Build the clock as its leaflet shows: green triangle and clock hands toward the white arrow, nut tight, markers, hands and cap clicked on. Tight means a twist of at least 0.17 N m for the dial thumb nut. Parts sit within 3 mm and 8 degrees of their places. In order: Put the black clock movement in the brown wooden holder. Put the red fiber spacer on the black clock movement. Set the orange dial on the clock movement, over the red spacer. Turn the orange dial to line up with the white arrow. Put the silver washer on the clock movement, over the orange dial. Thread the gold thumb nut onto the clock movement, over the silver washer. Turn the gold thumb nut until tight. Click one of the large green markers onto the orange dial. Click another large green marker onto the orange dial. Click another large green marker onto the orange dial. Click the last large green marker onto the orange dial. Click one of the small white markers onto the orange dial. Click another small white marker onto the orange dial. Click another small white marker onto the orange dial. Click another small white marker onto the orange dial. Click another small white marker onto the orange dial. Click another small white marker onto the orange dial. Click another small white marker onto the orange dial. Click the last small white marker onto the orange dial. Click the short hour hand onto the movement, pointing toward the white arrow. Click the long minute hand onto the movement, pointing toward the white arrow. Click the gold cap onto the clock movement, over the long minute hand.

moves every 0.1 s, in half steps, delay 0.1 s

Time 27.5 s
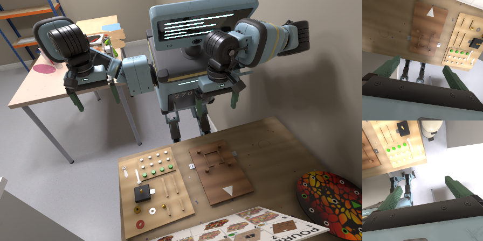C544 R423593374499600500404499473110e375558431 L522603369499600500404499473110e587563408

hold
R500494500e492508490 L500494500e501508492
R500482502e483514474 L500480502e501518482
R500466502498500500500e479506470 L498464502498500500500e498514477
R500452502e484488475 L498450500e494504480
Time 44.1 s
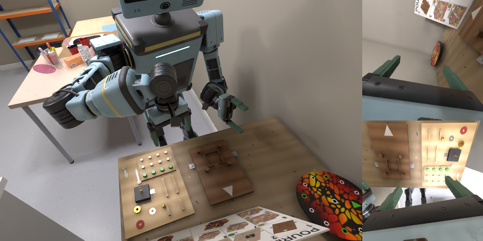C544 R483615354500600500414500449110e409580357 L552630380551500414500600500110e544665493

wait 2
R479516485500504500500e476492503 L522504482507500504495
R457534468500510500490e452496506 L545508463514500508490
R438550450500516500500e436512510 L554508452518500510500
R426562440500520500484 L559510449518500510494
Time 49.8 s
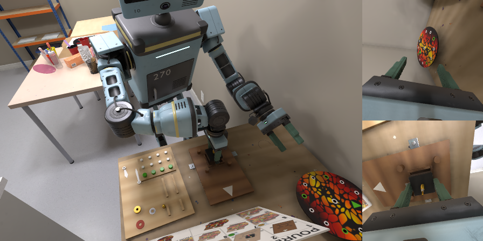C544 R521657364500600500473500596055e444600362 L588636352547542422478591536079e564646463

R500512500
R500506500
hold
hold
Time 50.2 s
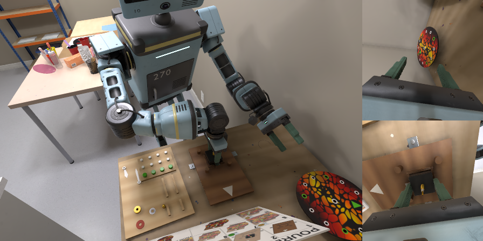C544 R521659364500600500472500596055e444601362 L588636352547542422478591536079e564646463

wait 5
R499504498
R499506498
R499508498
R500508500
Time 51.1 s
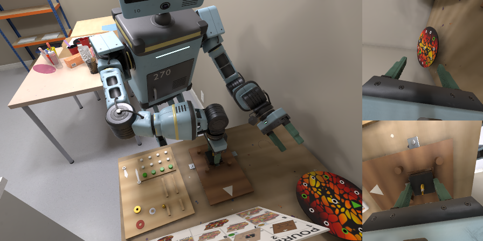C544 R521660364500600500472500596055e444602362 L588636352547542422478591536079e564646463

R500508500e502496501
R500508500
R500510500500502500500
R500512500
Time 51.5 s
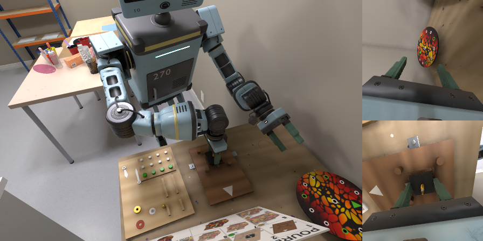C544 R521661363500600500472500596055e444601362 L588635352547542422478591536079e564646463

hold
hold
R500500500
R500490500
hold
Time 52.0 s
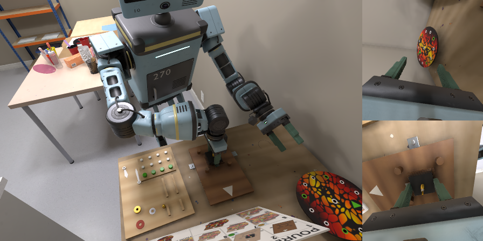C544 R521660363500600500473500596055e444601362 L588636352547542422478591536079e564646463

hold
R499502502
hold
hold
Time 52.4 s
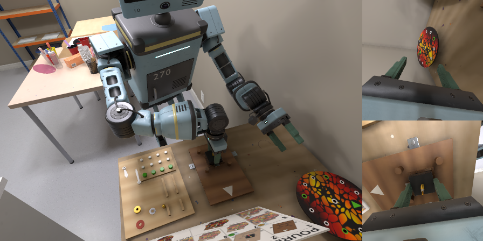C544 R520660363500600500473500596055e444601362 L588635352547542422478591536079e564646463

hold
R500500500
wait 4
R500500500500498500500
R500502500
R500504500
R500506500
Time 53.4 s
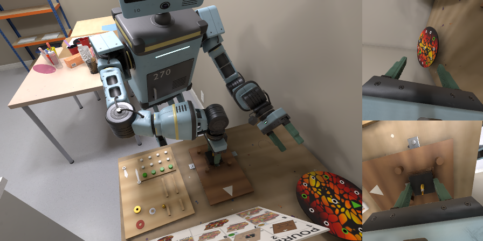C544 R521660363500600500472500596055e444601362 L588636352547542422478591536079e564646463

R500508500
R500508500
R500510500
R500512500
R500514500
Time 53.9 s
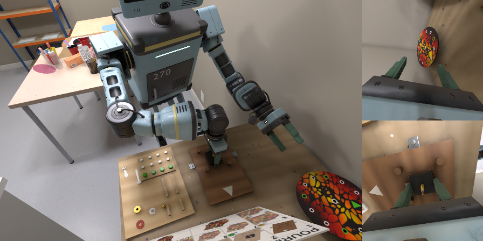C544 R521661363500600500472500596055e444601362 L588635352547542422478591536079e564646463

hold
hold
R500506500
R500502500
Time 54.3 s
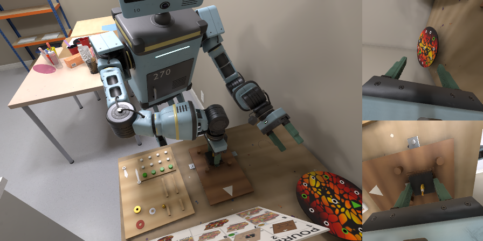C544 R521661363500600499472501596055e444601362 L587636352547542422478591536079e564646463

hold
R502500501
hold
hold
R498500501
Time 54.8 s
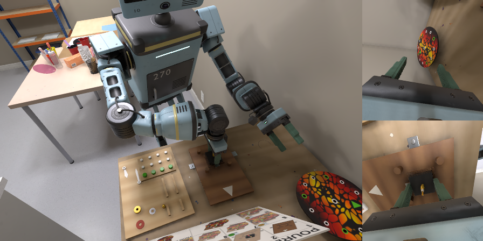C544 R521661364500600500472500596055e444601362 L588636352547542422478591536079e564646463

hold
R498500499
R499500498
hold
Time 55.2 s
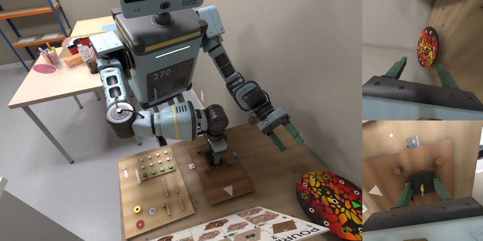C544 R521661364500600500472500596055e444601362 L588635352547542422478591536079e564646463

R499500498
R501500498
R502500499
hold
R502500501
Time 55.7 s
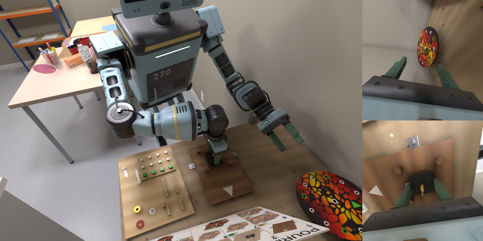C544 R521661363500600500472500596055e444601362 L588635352547542422478591536079e564646463

R499500502
hold
R498500501
hold
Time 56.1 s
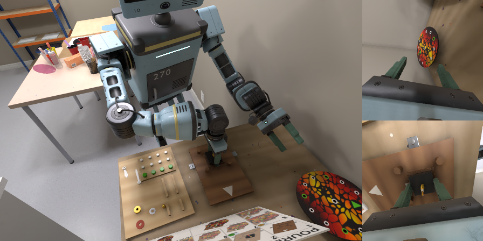C544 R521661364500600500472500596055e444601362 L588636352547542422478591536079e564646463

R498500499
R501502498
R501506498
R502512501
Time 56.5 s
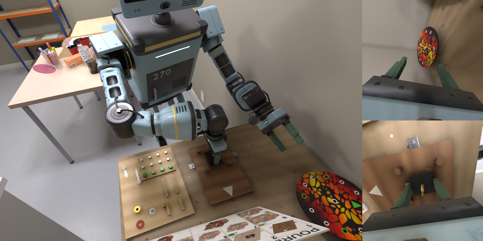C544 R520661364500600500472500596055e444601362 L588636352547542422478591536079e564646463

hold
R500512500
hold
hold
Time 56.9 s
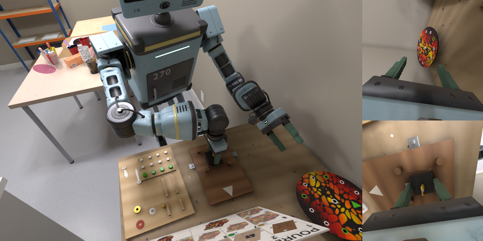C544 R521661363500600499472501596055e444601362 L587636352547542422478591536079e564646463

R500500500
R500488500
hold
R500496500
hold
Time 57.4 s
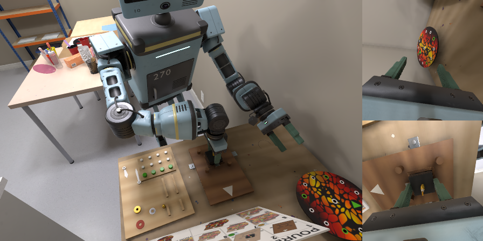C544 R521659363500600500472500596055e444600362 L588636352547542422478591536079e564646463

R500502500
hold
hold
hold
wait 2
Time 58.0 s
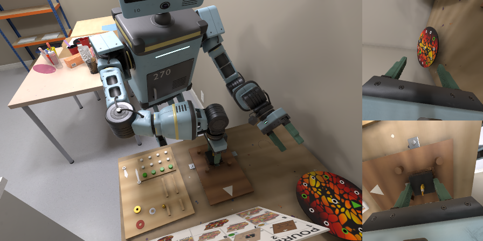C544 R521660363500600500472500596055e444601362 L588636352547542422478591536079e564646463

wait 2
R502502501
R502504501
R501506502
R500506500
R500506500
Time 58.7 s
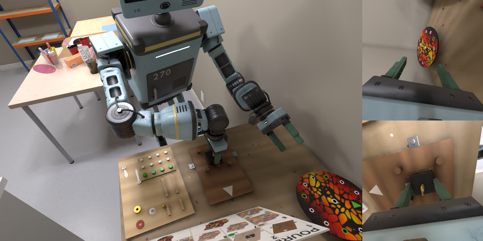C544 R521660364500600500472500596055e444601362 L588636352547542422478591536079e564646463

R500506500
R500510500
R500512500
hold
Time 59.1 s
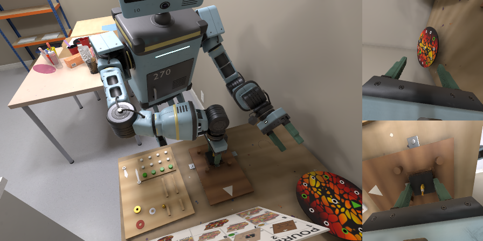C544 R521661364499600500472500596055e445601362 L588635352547542422478591536079e564646463

hold
hold
R498506499
R498502499
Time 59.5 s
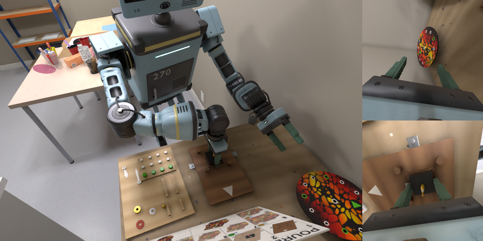C544 R521661364499600500472500596055e445601362 L588636352547542422478591536079e564646463

R500502500
hold
hold
R499502502
hold
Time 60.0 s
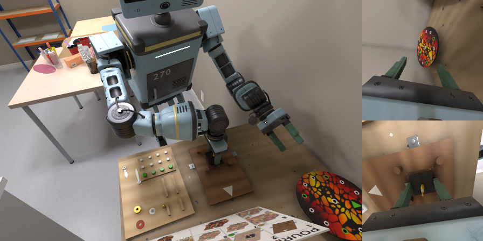C544 R521661364500600500472500596055e444601362 L588636352547542422478591536079e564646463

R498502501
R498502499
R499502498
hold
hold
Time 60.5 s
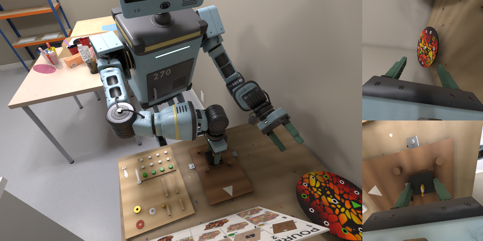C544 R521661364500600500472500596055e444601362 L588636352547542422478591536079e564646463

R501502496
R503502497
R502502501
hold
R501502502
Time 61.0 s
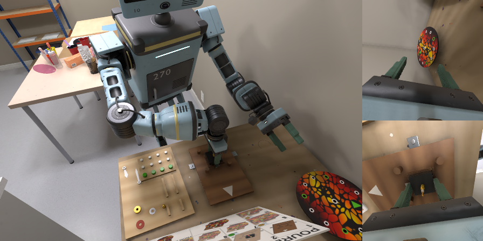C544 R521661364500600500472500596055e444601362 L588636352547542422478591536079e564646463

R499502502
R498502501
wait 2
R501502498
R501506498
R501510498
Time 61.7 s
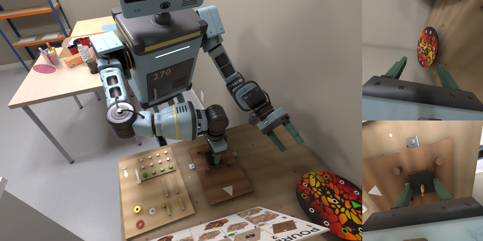C544 R521661364500600500472500596055e444601362 L588636352547542422478591536079e564646463

hold
hold
R500498500
R500488500
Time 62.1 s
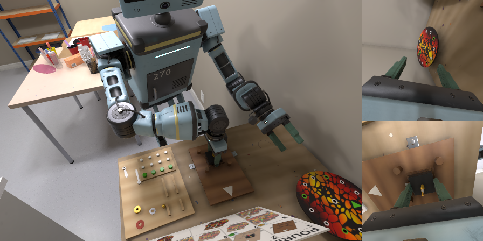C544 R521661364499600500472500596055e445601362 L588636352547542422478591536079e564646463

hold
R500496500
R500504500
hold
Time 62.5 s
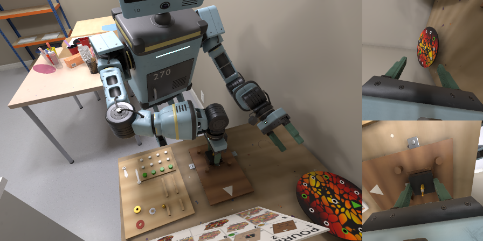C544 R521660364500600500472500596055e444601362 L588635352547542422478591536079e564646463

hold
hold
hold
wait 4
R502498501502502494500
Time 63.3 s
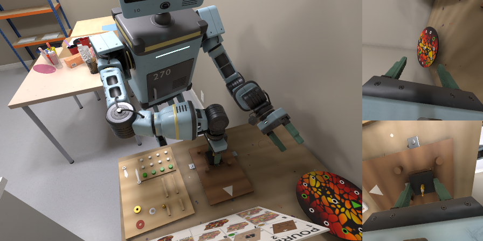C544 R521660364500600500472500596055e444601362 L588636352547542422478591536079e564646463

R502496501503502490500
hold
R502500501502500499500
R502504501
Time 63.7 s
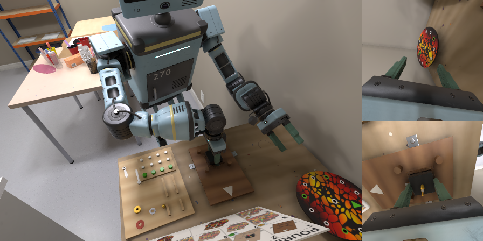C544 R521659364504600501473500596055e442601362 L588636352547542422478591536079e564646463

R500506500
R498506499
R500506500
R499506502
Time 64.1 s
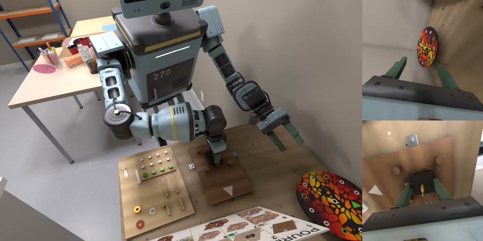C544 R521661364504600502473499596055e442602362 L588636352547542422478591536079e564646463

R499506502
R500504500
hold
hold
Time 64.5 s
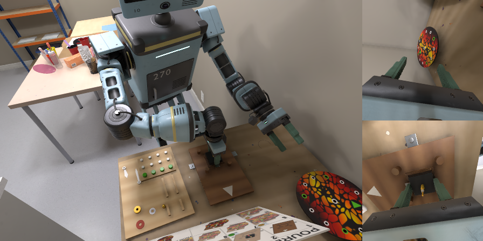C544 R521662364504600502473499596055e442603362 L588636352547542422478591536079e564646463

R500502500
R500506500500500500513
hold
hold
hold
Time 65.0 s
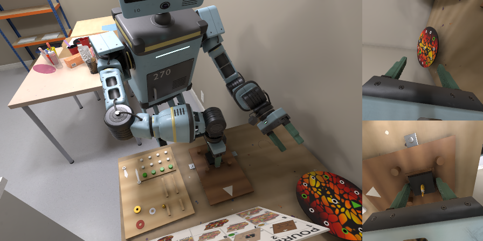C544 R521662364504600502473499596068e442603362 L588636352547542422478591536079e564646463

R500498500
R500486500
R501472498
R495452494
R483442487500500500497
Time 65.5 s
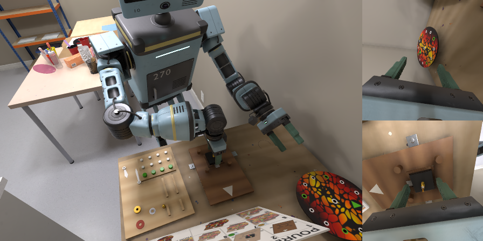C544 R521658364504600502473499596068e442601362 L588636352547542422478591536079e564646463

R456452459
R426474434499498502493
R408490418
R401498413499498502492
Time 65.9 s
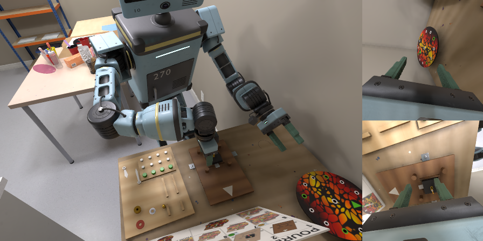C544 R509650353504600501472500596058e433596358 L588636352547542422478591536079e564646463

R400500411
R401500412499498502493
R401502412
R401502412499498504496
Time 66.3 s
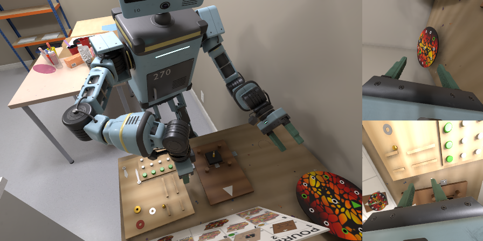C544 R488649334503600501471500596043e415595357 L588636352547542422478591536079e564646463

R401500412
R401498412499498502500
R403500412499498502500
R408504418
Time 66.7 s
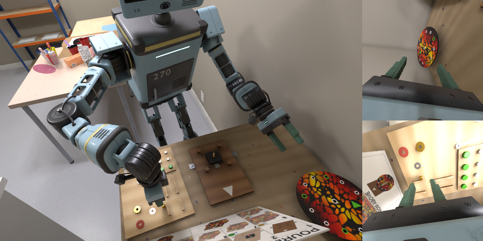C544 R466649315502600501470500595039e403594358 L588636352547542422478591536079e564646463

R427520436e487496502 L500500500
R451538456498500501500
R477544478
R492546493499500502500
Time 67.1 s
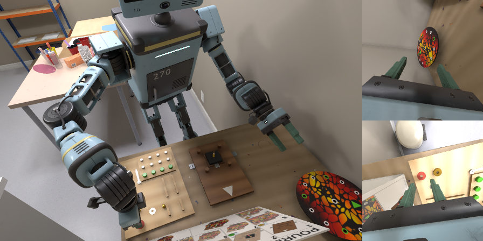C544 R452655303501600500470500595039e400594359 L588635352547542422478591536079e564646463

R499534498
R500520500
R502510501
R500508500
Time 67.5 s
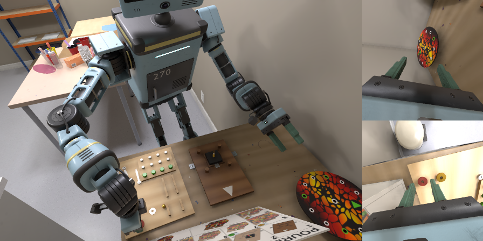C544 R452661302500600500469500595039e401597359 L588636352547542422478591536079e564646463

R500504500
hold
hold
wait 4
R502506501
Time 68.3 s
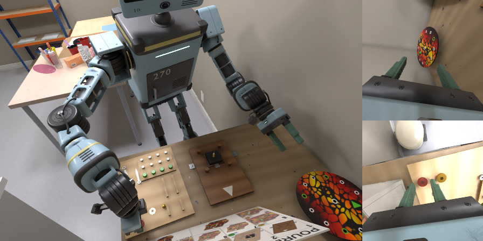C544 R452662302500600500469500595039e401597359 L588636352547542422478591536079e564646463

R502514501
R502516501
R500514500
R500510500
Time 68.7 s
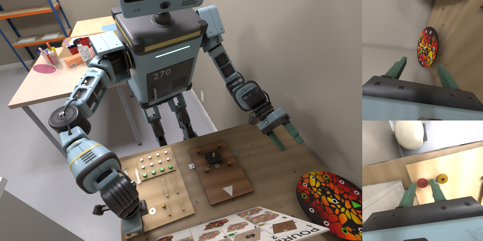C544 R452664302500600500469500595039e401598359 L588636352547542422478591536079e564646463

R500508500
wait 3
R500504500
hold
R500506500
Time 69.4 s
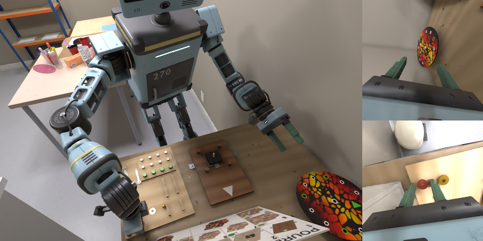C544 R452666302500600500469500595039e401599359 L588635352547542422478591536079e564646463

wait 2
R500504500
R500502500
hold
R500502500500498500477
hold
R500502500500500500500
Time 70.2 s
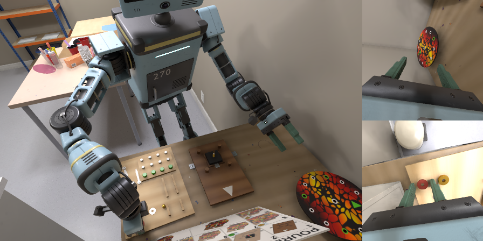C544 R452666302500600500469500595032e401599359 L588636352547542422478591536079e564646463

hold
R500500500
R500488500
R502472501
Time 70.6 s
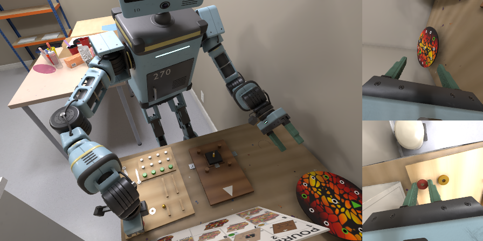C544 R452666302500600500469500595027e401599359 L588636352547542422478591536079e564646463

R500450500
R502434501
R513428512
R531434528
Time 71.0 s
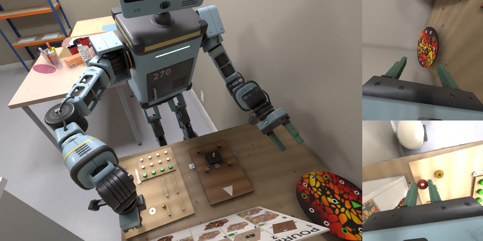C544 R453654303501600500469501595027e400595359 L588635352547542422478591536079e564646463

R560458552
R584484574
R595498585
R597500588
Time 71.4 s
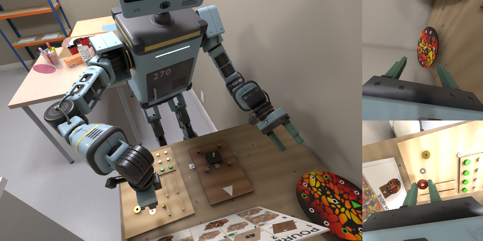C544 R467647315500600500469500595027e402592358 L588636352547542422478591536079e564646463

R597500588e550500492
R597502588
R595500585
R595500585
